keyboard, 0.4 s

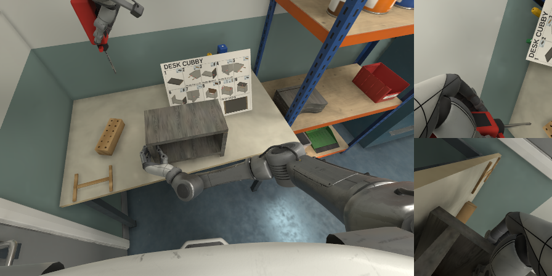R -216 667 395, -25 3 97, -97 1 -25, 11, tips 16 34 133, 26 61 137, 8 61 136, -11 61 132. L -288 279 529, -55 83 -4, 1 -5 -100, 36, tips 14 -24 134, 20 -77 136, 6 -75 135, -11 -73 131. Base. Head -5 56. Camera 1573, 0 83 56, 100 0 0

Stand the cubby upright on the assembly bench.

R> d46 f1 w11 x11 thumb 1 0 -1 middle 0 2 2 L> x15
